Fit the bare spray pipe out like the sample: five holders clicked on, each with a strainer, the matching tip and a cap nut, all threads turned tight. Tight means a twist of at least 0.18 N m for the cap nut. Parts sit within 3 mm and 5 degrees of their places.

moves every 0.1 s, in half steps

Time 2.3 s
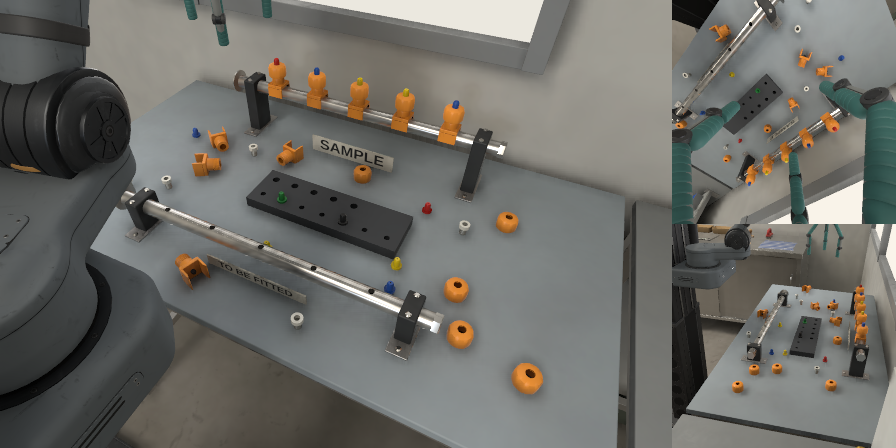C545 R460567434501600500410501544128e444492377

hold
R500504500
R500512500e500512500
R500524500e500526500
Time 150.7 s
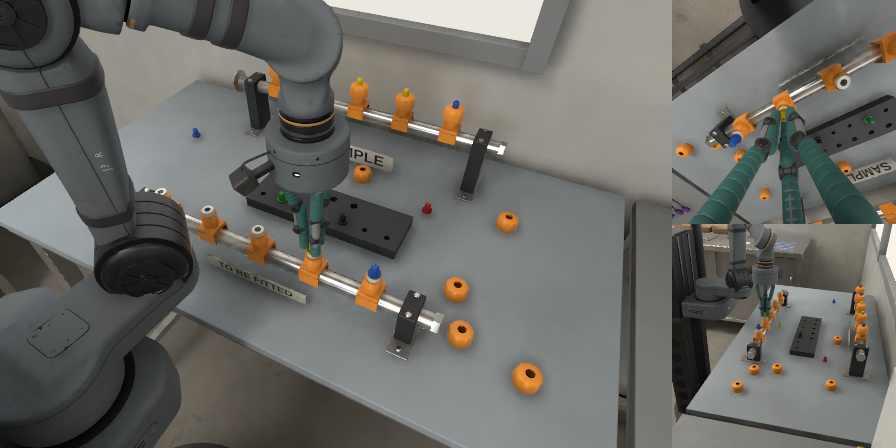C545 R494617359500600500403500525011e440526341

hold
hold
hold
hold
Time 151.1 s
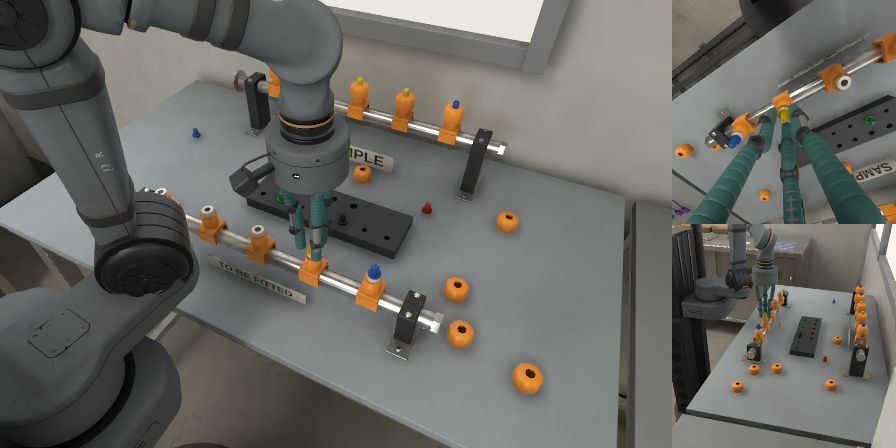C545 R493618359500600500403500525023e440526341

R500494500
R500482500
R493472509500496502500
R480466525499488506500
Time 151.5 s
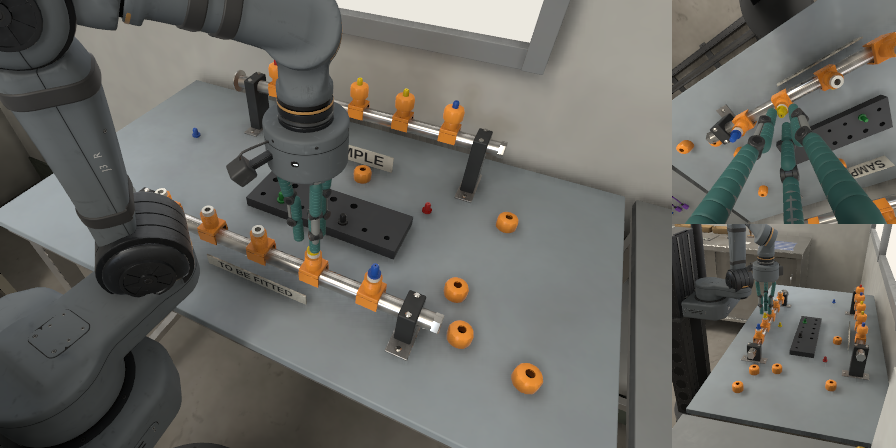C545 R492613361499600500403499523023e439526340

R464476544498478510500
R453500562496470513500
R446526571496468515500
R446548571497468517500
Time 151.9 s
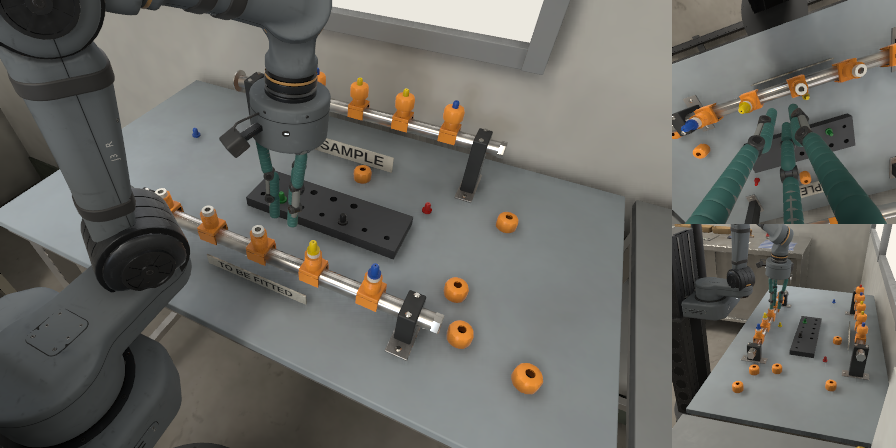C545 R482615375490599495401490501023e442526345

R451562562498470514500
R459568551500476512500
R471564535502484510500
R485554519503492506500
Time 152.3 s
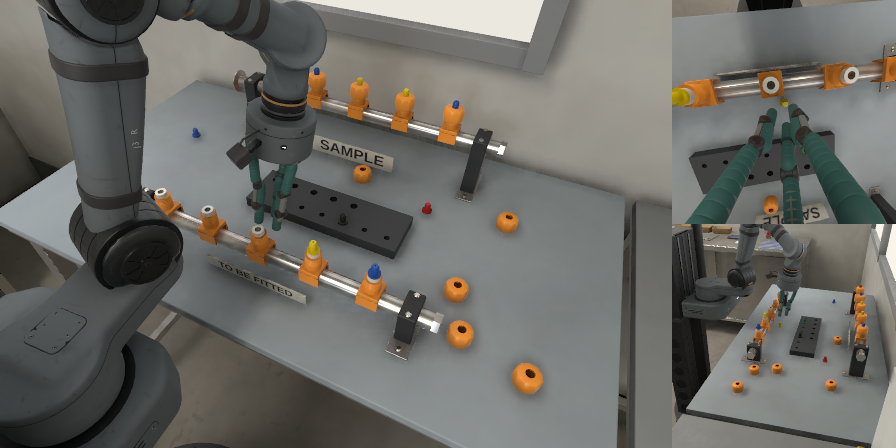C545 R474629384482598491403480485023e449528356

R495538507
R500520500
R502506500
hold
R500500500
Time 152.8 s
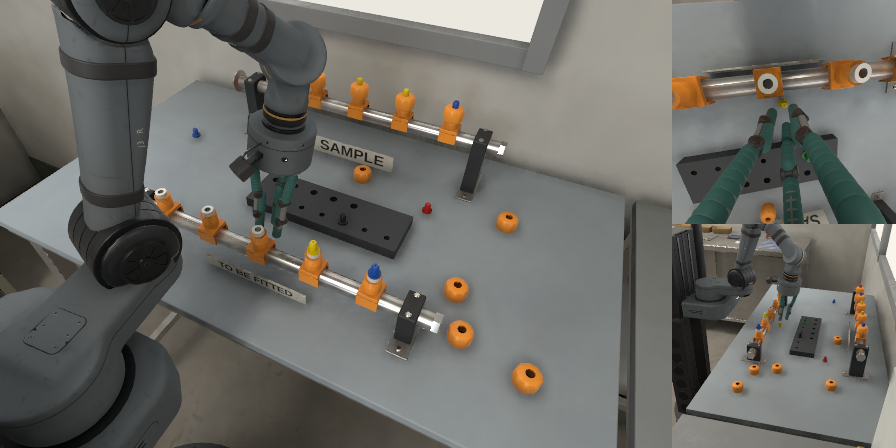C545 R474633385482598492403481485023e450529358

hold
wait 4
R497504494
R495510491
R493524491
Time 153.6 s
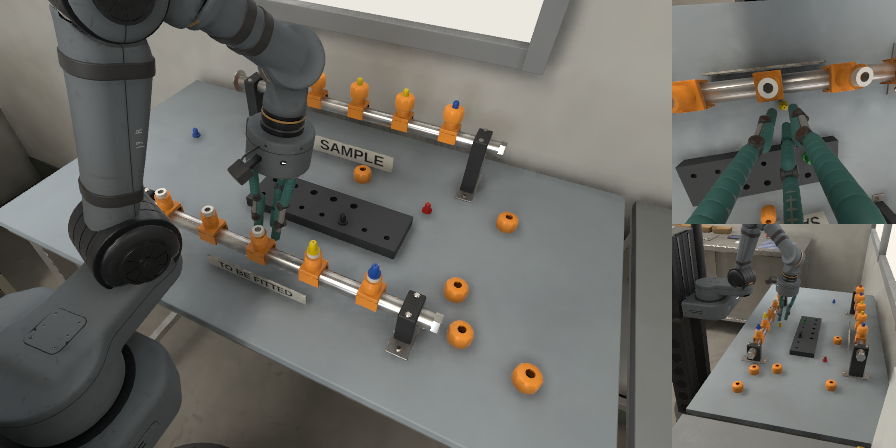C545 R474634384482598493403481485023e450528358

R491534493
R493536497
R496530499500498500486
R496518499
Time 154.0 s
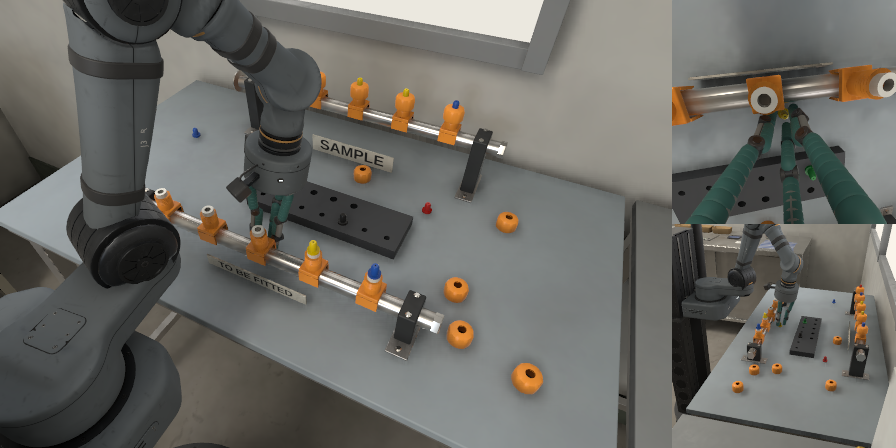C545 R472642383481598492403480484023e452530360

R498508498
R500504500
R500502500
hold
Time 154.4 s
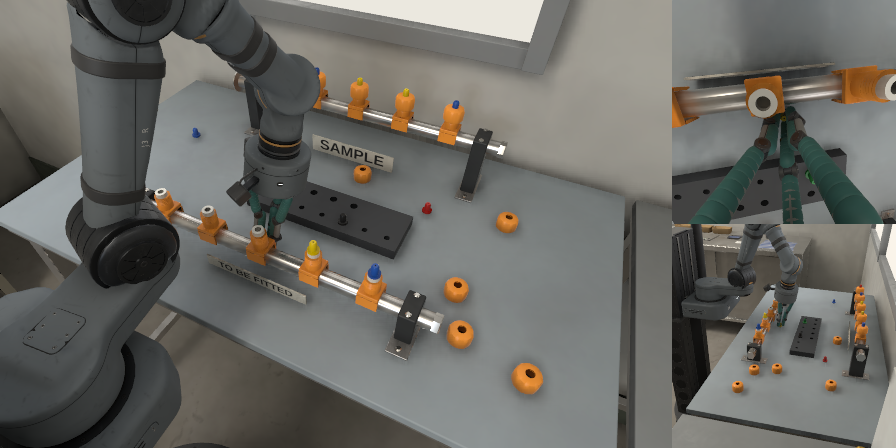C545 R472643383481598492403480484011e453530361

hold
hold
hold
R498490500
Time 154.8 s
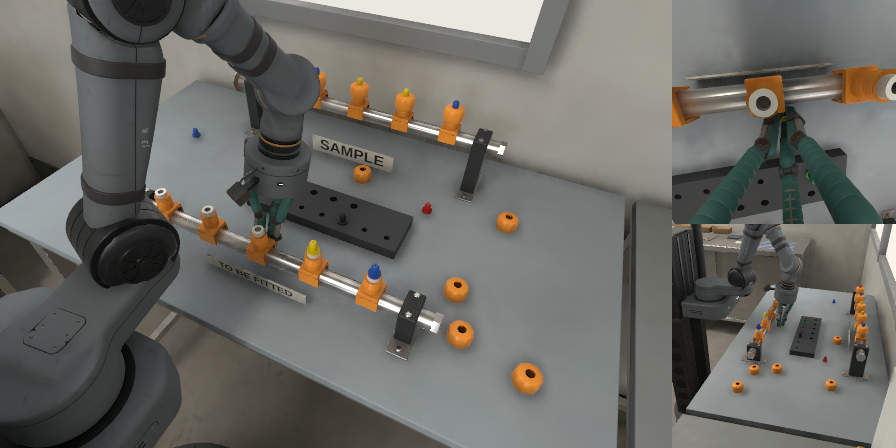C545 R472643383482598492403481484011e453530361

R498476500
R500448498500500498500
R502426498499500496500
R507414491495500491500
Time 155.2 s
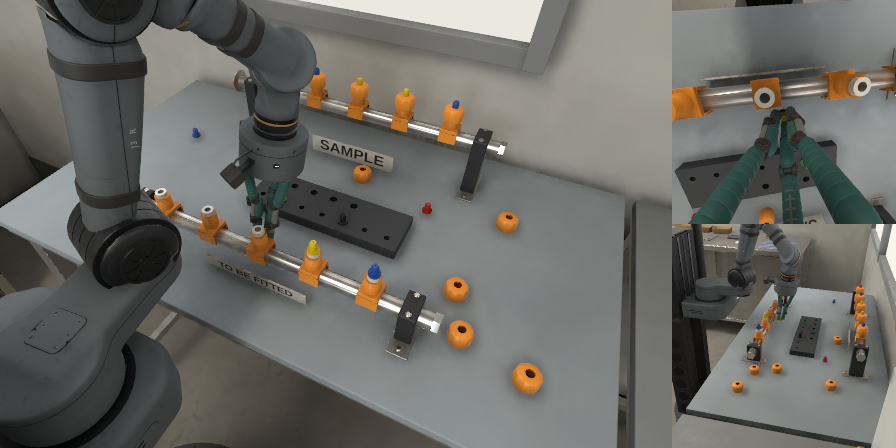C545 R472632382483598492403482484011e447527355

R512414484489498483500
R513420480486498478500
R513428478484498476500e453496485
R515448477484498474500
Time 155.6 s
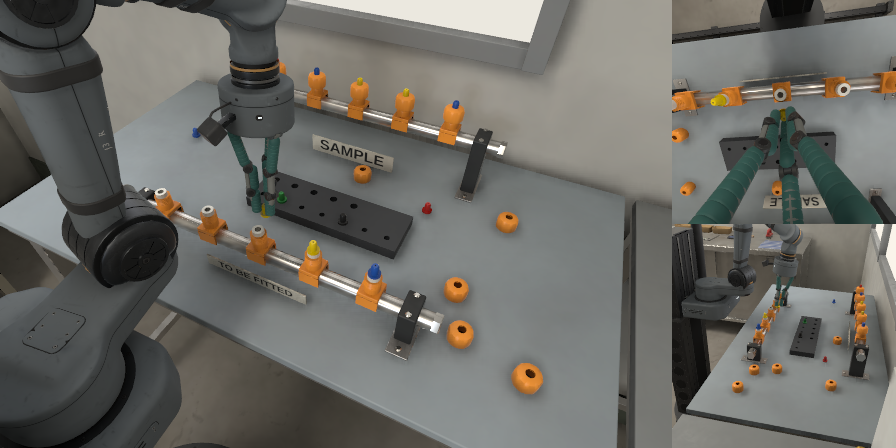C545 R475614378499599484401497484011e436526349

R515472479486498476500
R512488486489498483500
R507498491493500493500
hold
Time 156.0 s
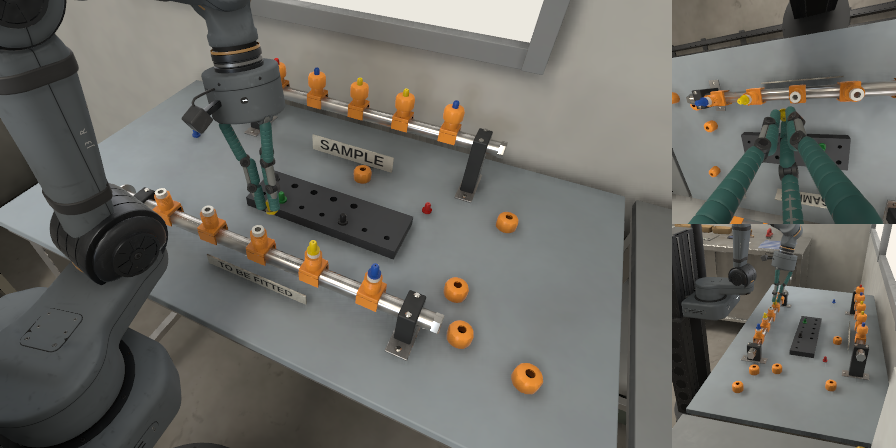C545 R477610375512597477402508483011e432526348

hold
hold
hold
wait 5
R498500498502500502500
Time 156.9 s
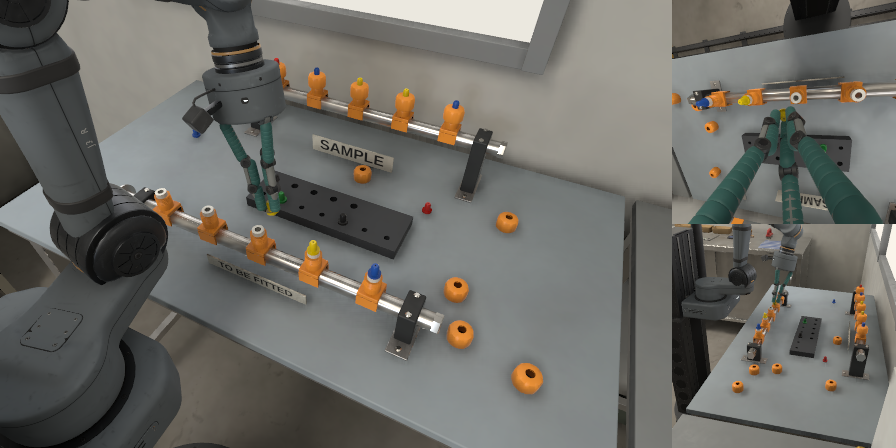C545 R477610375512596476402508483011e432526348

R493500497507500507500
R489502492512500514500
R484506488515502520500
R482516489517502522500
